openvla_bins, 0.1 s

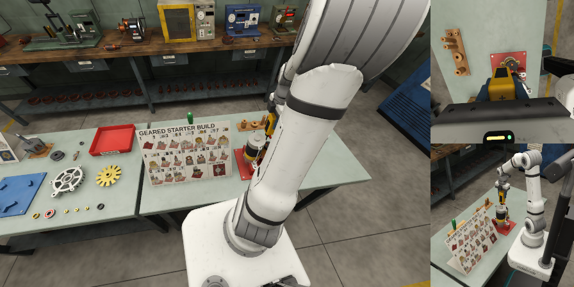R 258 -93 706, 3 60 80, 15 79 -60, 42. Base. Head -15 53. Camera 782, 0 -60 -80

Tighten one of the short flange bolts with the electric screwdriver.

128 128 128 128 128 128 74 128 128 128 128 128
